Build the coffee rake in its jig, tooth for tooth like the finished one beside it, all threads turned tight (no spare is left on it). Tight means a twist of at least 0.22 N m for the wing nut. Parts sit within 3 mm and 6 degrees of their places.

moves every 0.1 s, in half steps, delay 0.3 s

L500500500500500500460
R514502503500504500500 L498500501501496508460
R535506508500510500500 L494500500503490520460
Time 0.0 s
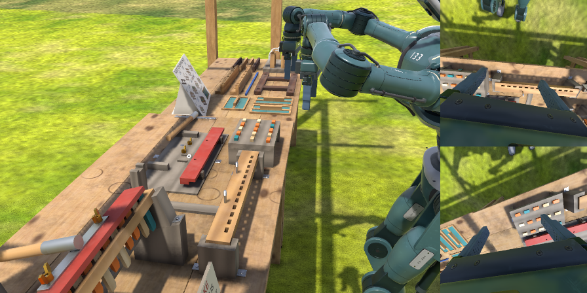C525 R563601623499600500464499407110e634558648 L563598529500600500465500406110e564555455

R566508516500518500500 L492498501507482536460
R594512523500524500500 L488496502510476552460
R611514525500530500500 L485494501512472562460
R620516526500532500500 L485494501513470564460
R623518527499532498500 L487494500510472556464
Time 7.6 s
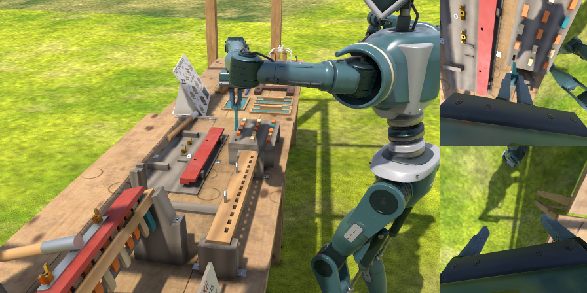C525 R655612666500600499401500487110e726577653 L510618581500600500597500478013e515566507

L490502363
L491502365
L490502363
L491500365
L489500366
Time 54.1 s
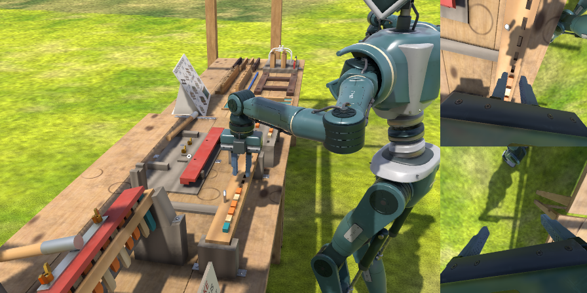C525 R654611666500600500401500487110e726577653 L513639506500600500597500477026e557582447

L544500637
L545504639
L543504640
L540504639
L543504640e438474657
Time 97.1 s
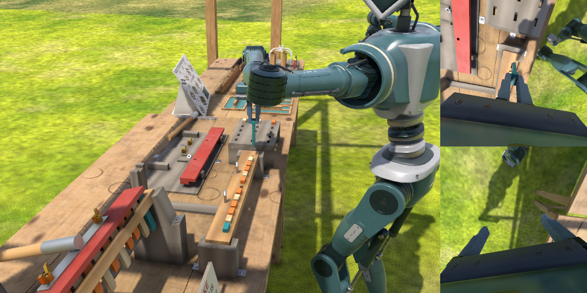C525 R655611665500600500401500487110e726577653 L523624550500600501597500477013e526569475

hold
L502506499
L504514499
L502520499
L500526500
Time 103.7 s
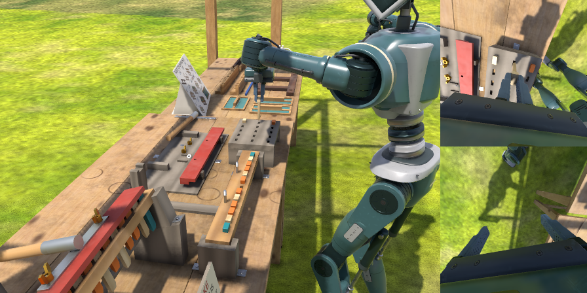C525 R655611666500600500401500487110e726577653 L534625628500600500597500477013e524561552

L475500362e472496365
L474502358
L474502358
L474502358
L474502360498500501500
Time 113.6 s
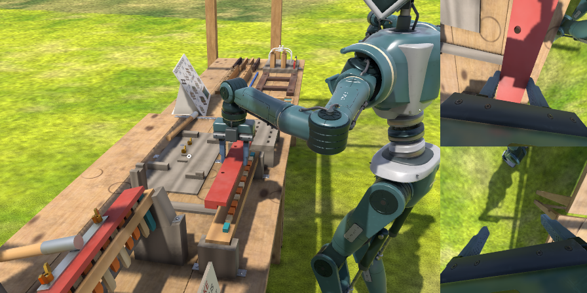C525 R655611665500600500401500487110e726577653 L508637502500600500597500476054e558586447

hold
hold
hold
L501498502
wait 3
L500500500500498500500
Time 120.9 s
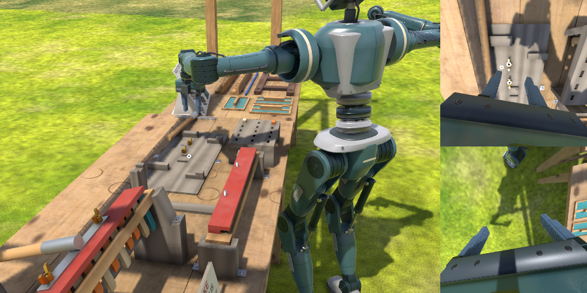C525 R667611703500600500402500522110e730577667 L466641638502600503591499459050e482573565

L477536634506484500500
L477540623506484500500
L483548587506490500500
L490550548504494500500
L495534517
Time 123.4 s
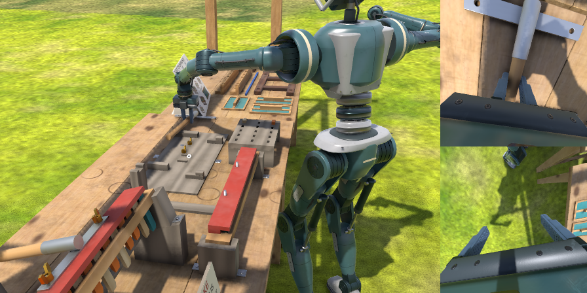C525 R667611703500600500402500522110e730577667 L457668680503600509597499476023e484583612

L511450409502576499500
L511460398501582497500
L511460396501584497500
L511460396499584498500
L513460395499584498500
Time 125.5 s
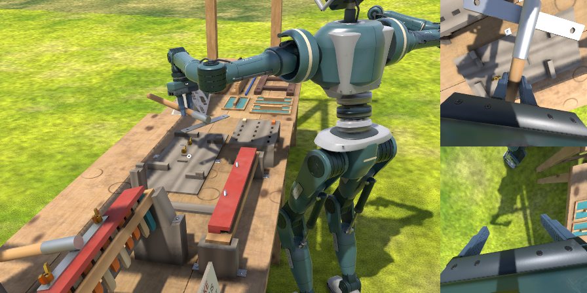C525 R667611703500600500402500522110e730577667 L465632604511598487426500433023e491579543

B497506546
B496508557
B495509564
B495509571
B495510575
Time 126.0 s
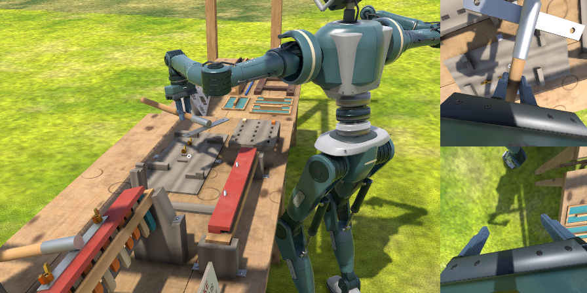C525 R654611707500600500401500511110e719577679 L464632586513598488433500425023e498579525

B495510577
B495510577
B495509573
B495509566
B496508557
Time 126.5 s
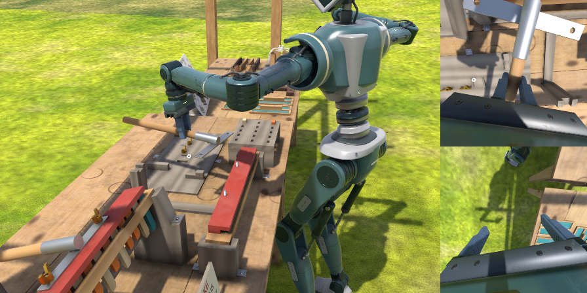C525 R621611709500600500401500484110e690577700 L470632541515598492456500410023e520579492

B496507547
B497504535
B499503522
hold
hold
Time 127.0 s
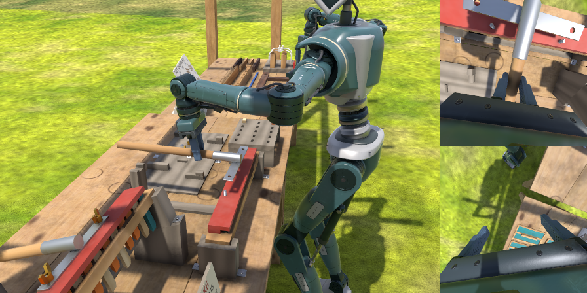C525 R595611704500600500407500464110e667577710 L484632508517599496476500403023e541579472

hold
hold
hold
hold
L497510503
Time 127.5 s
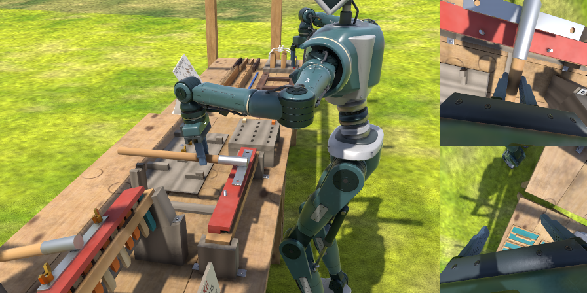C525 R593611703500600500408500461110e665577710 L486632505517598496478500402023e542579471

L496522508
L495528510500502500500
L495526508
L496516506
hold
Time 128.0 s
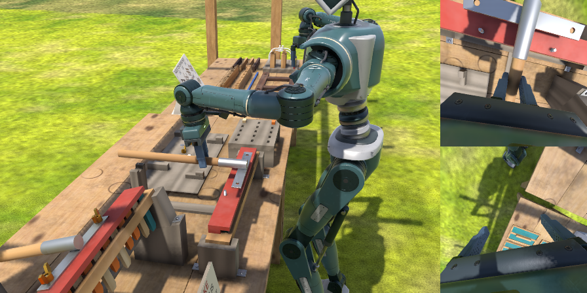C525 R593611703500600500408500461110e665577710 L485636506517598496478500403023e541578471

hold
hold
L500498500501500502500
L498498501
L488498502
L479498506
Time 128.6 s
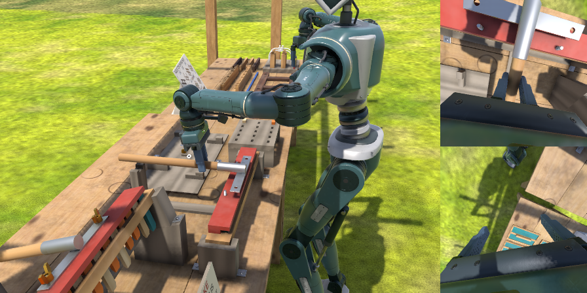C525 R592611703500600500408500461110e665577710 L485639506517598496477500403023e540578472

L473500508
L474500505501502502500
L478500504
L484500504
L492502503
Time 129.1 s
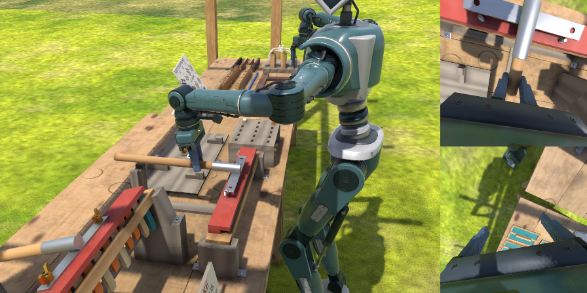C525 R592611703500600500408500461110e665577710 L479639508517598496477500403023e535577474

L498504501
L500504500
L500504500
L500506500
L500508500
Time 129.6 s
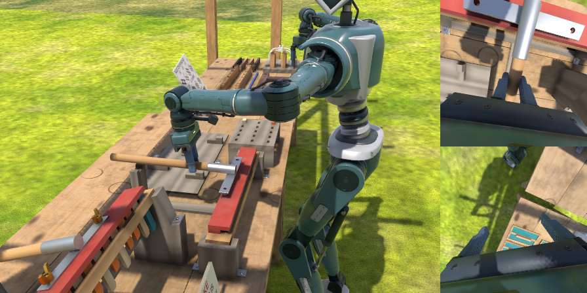C525 R593611703500600500408500461110e665577710 L477640508516599496477500403023e534576475

L500510500
L500510500
L498510501
L498508501
hold
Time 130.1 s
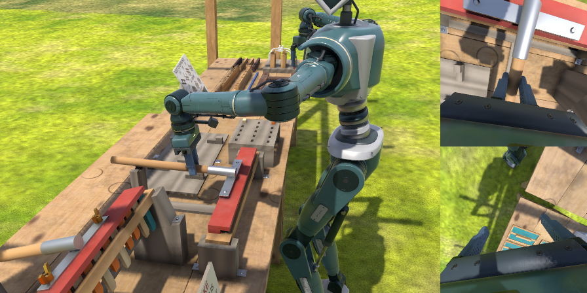C525 R592611703500600500408500461110e665577710 L478643508517599496477500403023e533576475

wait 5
L501498502
hold
hold
hold
L498500501
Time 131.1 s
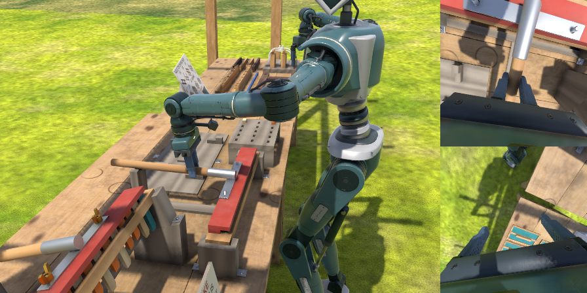C525 R592611703500600500408500461110e665577710 L477644508517599496476500403023e533576475

L500504500502500499527
L500504500
hold
hold
hold
hold
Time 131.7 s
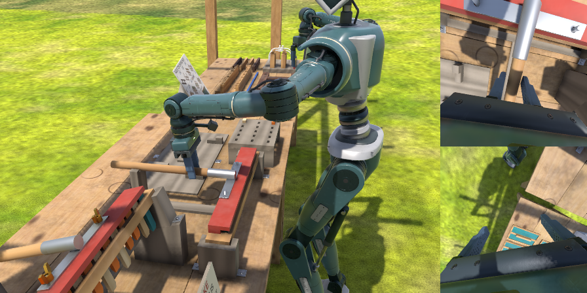C525 R593611703500600500408500461110e665577710 L477645508517599497477501403042e533576475

L500498500
L500486500
L500472500
L500456500
L500446506500496500476
L494450536498480494500
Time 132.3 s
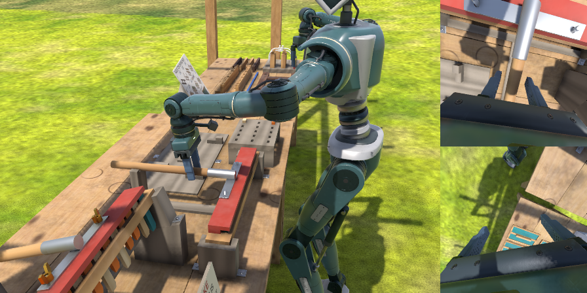C525 R593611703500600500408500461110e665577710 L477643508517599497477501403050e533576475

L490468572498460488500
L484502606500442483500
L482532624501430480500e428482559
L481548633505426479500e427486563
L477550634508426482500
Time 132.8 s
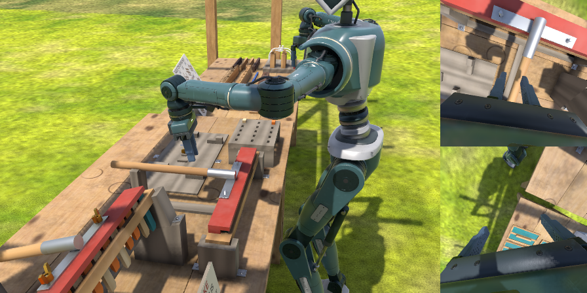C525 R593611703500600500408500461110e665577710 L476632518522598500496501400026e525574480

L477552634511424483500
L476552637513424484500
L472550638514424486500
L471550634517426487500
L470552633520424491500e474524544
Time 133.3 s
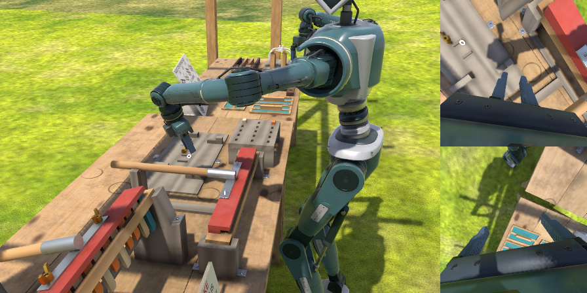C525 R593611703500600500408500461110e665577710 L471645553532592524560500420026e508574497

L471554619519430493500e477526542
L477556583512452498500e483528536
L486554543506476500500e488526530
L494534513
L498514501503498501500
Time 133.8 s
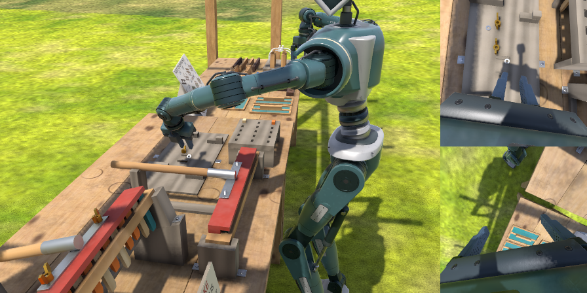C525 R593611703500600500408500461110e665578710 L464658587516584552596500471026e501581510

hold
hold
L506514515
L510530528500498500500
L511538530
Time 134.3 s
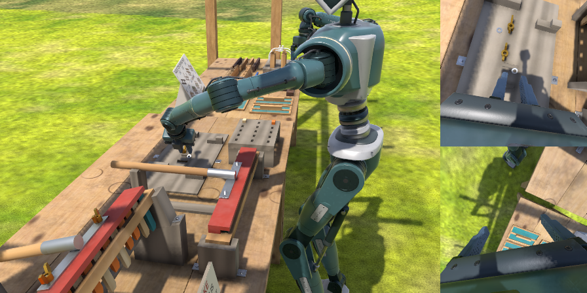C525 R593611703500600500408500461110e665577710 L463665590513583555597500477026e501583511

L506534523
L503522514
hold
hold
L498502501
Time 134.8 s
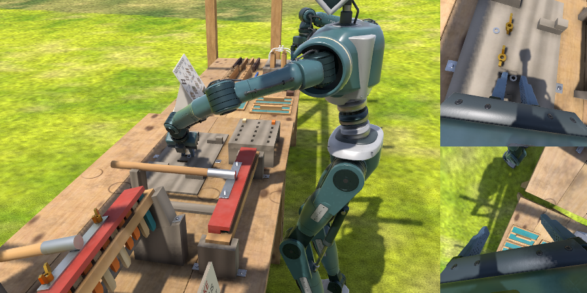C525 R593611703500600500408500461110e665577710 L465672595512583555598500478026e499588517

L498504501498500501500
hold
hold
L500504500500500500494
L500500500
L502482499499500498494
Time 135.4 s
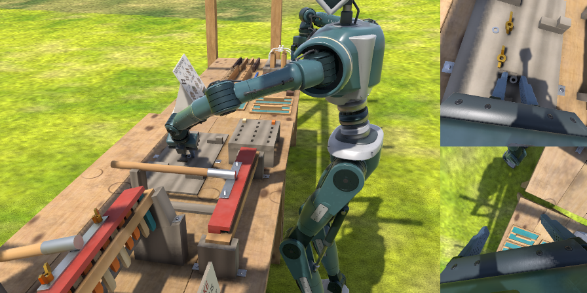C525 R593611703500600500408500461110e665577710 L465672596512583554598500478026e499587517

L502460499
L500434500500500500495
L500422500
L500414500500500500497
L504414492499502498500
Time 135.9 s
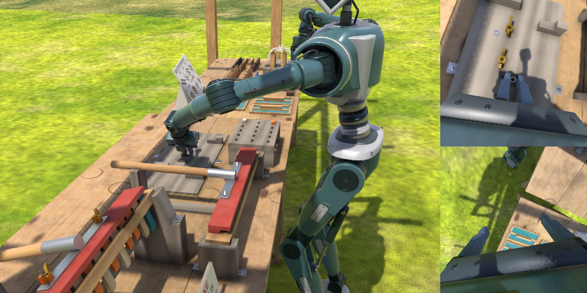C525 R593611703500600500408500461110e665577710 L465667596512583554598500478010e499583514

Re498500501 L511420462494512500497e517456464
L523434423489522504500e527462447
L534458389485530506500e541474432
L541480368483534506500
L542492359481538507500
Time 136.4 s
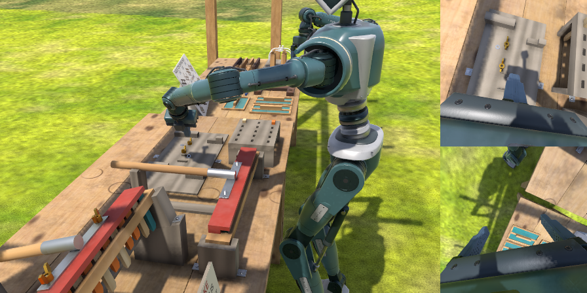C525 R593611703500600500408500461110e665577710 L467644588515585550596500471000e503573505

L542494359480538509500
L540492360481538511500
L539490358483538511500
L539492356483538511500
L539492358483538513500
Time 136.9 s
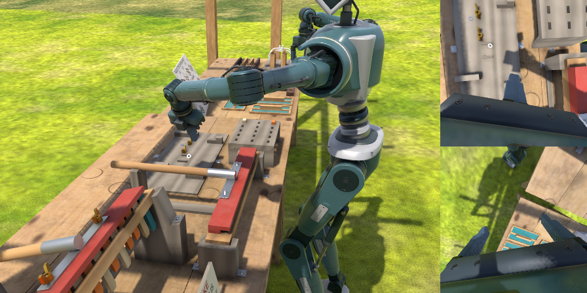C525 R593611703500600500408500461110e665577710 L477640556520593532583501445000e519573485

L539492358484540514500
L537490358485538516500e599536457
L536490359487538517500e606538463
L536490361487538517500e606540474
L536492361487538517500
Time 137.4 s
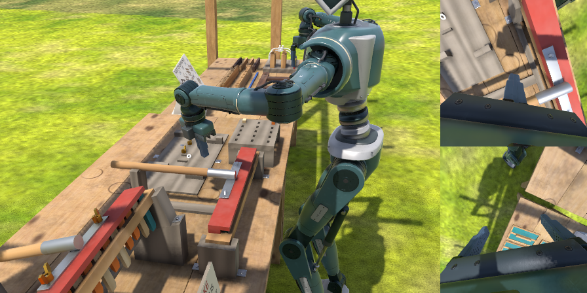C525 R593611703500600500408500461110e665578710 L487637519516598512559500420000e543580470

L535498368491538516500
L526518403493526511500
L512536446496514508500
L502530478497506503500
hold
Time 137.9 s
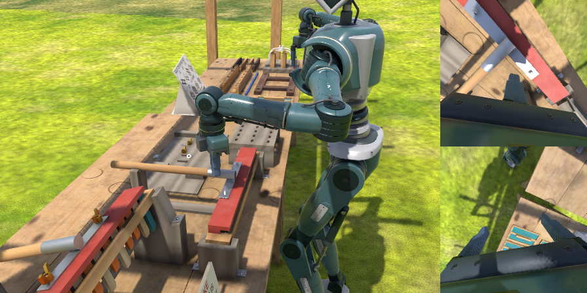C525 R593611703500600500408500461110e665577710 L495635485502600501530501405000e568587466

hold
L500500500
L501496502500500500526
L497478510500498500500e494504500
L493462526501494497500e483502500
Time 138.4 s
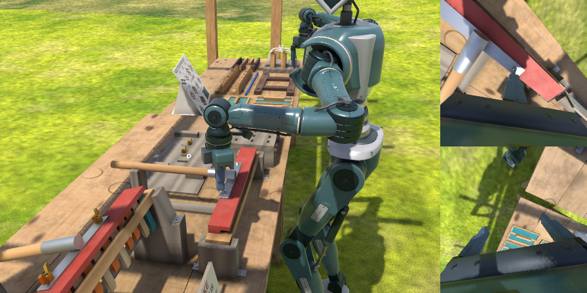C525 R593611703500600500408500461110e665577710 L496640480500600500526500404000e569587466

L481468564505482490500e449494502
L470482603507470485500
L465494624508464482500
L465498630510464481500
L463504631512462481500
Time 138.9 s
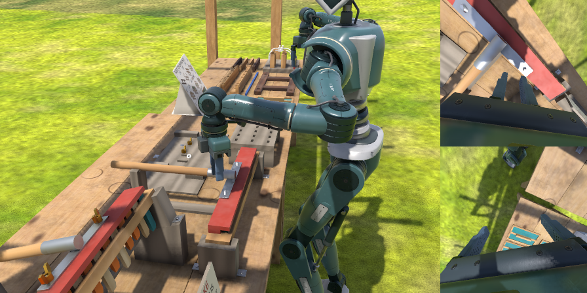C525 R593611703500600500408500461110e665577710 L492634496507600504541500409026e560586466

L463512631513462483500
L461526632513462484500
L462536629514464486500
L461542625515464488500
L461544625517464489500
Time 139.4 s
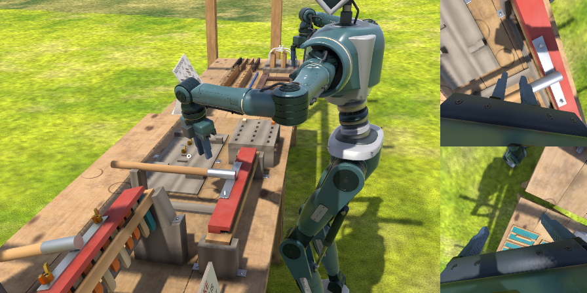C525 R593611703500600500408500461110e665577710 L482637530520596518569499428026e533576475

L461544625518464491500e428490565
L458544624518464491500e433494567
L456544625519464493500e435504573
L456546625519464493500
L458544622519464495500
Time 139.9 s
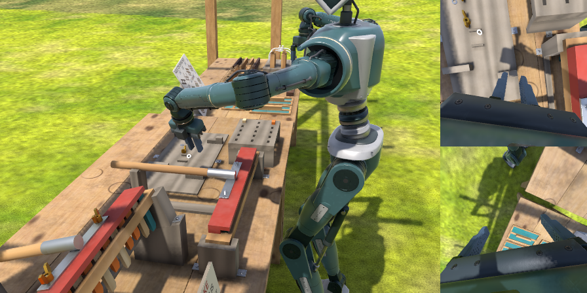C525 R593611703500600500408500461110e665577710 L474647560521591535587499450026e513573491

L462548610520466497500
L473552576515478499500
L484552538506490500500
L491532512
L496512501501498502500
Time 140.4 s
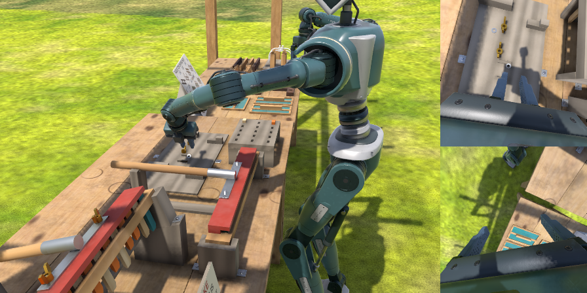C525 R593611703500600500408500461110e665577710 L464661589514583554597499477026e501580509

hold
hold
L500518511506500500500
L502536523511500500500
L505542526508500499500
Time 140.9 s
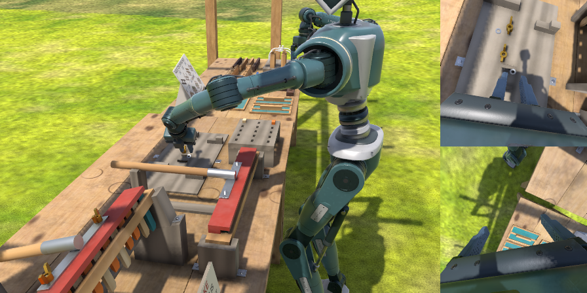C525 R593611703500600500408500461110e665577710 L464664590513583554598500478026e500582512

L505532524
L504518516
hold
hold
hold
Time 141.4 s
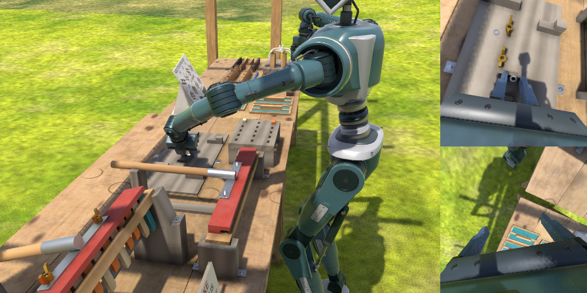C525 R593611703500600500408500461110e665577710 L465672596513580558598500478026e499589516

L500500500500500500494
hold
L500500500500500500494
hold
L500500500500500500495
hold
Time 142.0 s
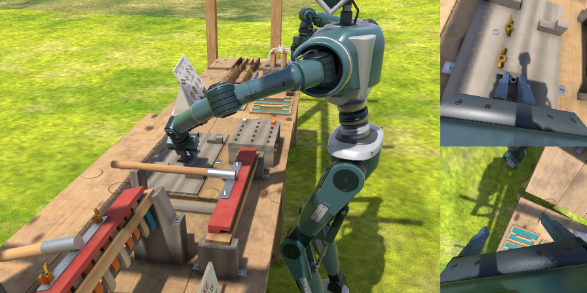C525 R593611703500600500408500461110e665577710 L465672596513580558598501478016e500589516

L500500500500500500495
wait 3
L500480500
L500458500
L499436498e499458485
L499422498
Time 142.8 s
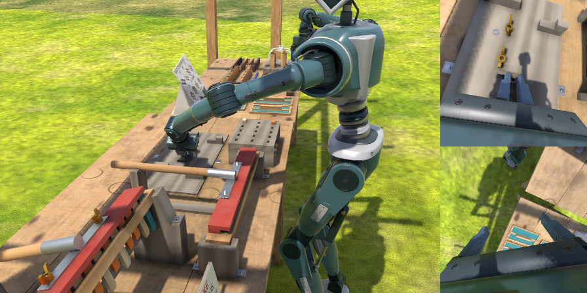C525 R593611703500600500408500461110e665577710 L465672596513580558598500478014e500588515

L500414500
L502414493500502500500
L511422462494510502500
L523432423488520502500
L536460389482530504500
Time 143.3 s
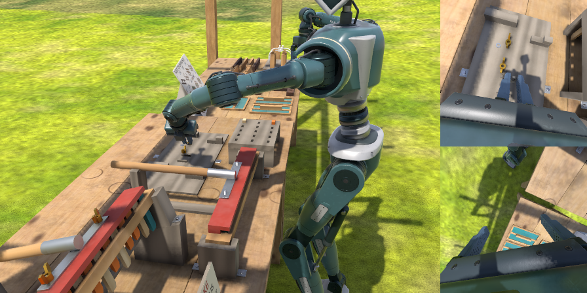C525 R593611703500600500408500461110e665578710 L465653596513580558598501478014e501577510

L541482368481536507500
L542492359479538508500
L542492359478538510500
L543492356479538512500
L540492355481540511500
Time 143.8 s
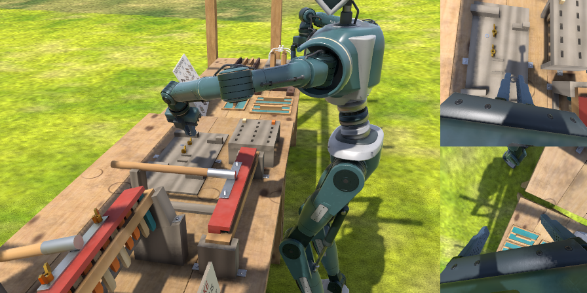C525 R593611703500600500408500461110e665578710 L472641571520587545590501457014e512572492

L539492356481540513500
L540492360482538515500
L540492360482538515500
L537492358485538516500e597534458
L536490359485538518500e601544467
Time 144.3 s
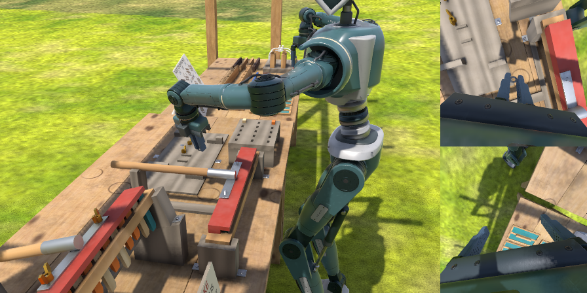C525 R592611703500600500408500461110e665578710 L483638530520596520567502426014e533576475

L537490358485538518500e606544474
L537492363488538519500
L533498371490536519500
L524518404492526514500
L514536446494514507500
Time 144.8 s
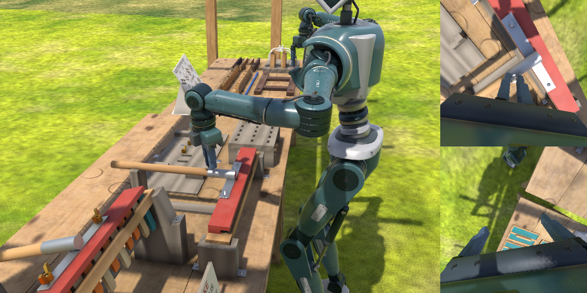C525 R593611703500600500408500461110e665577710 L492635498509600505542501409014e559586467

L504530477497506503500
L500512494
hold
hold
L512502504500500500490
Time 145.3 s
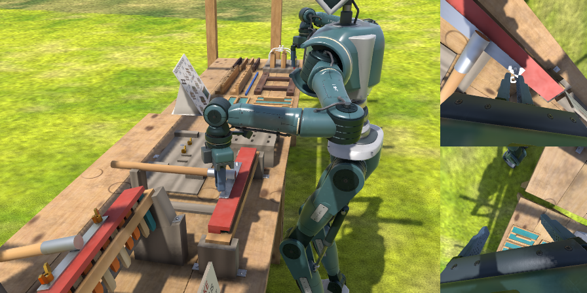C525 R592611703500600500408500461110e665577710 L496640480500600500526500404014e570588466

L522504507e520508501
L522502507e520510501
L517502505e511508502
L510504503
L503504501
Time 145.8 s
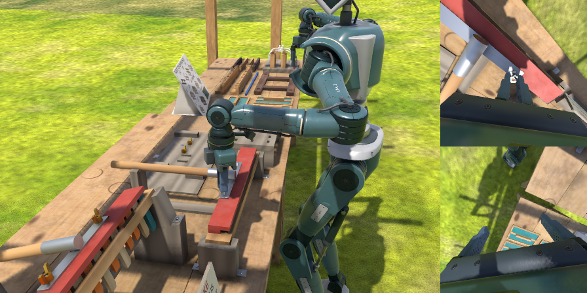C525 R593611703500600500408500461110e665578710 L500641481500600500526500404014e573589466

L498504501
L497504499
L497506499
L497506499
L499506498
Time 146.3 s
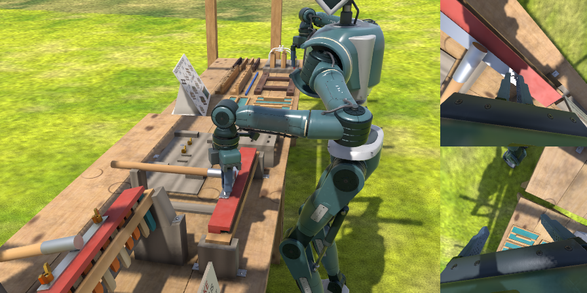C525 R593611703500600500408500461110e665578710 L501642482500600500526500404014e574589466

L500506500
hold
hold
hold
L500504500
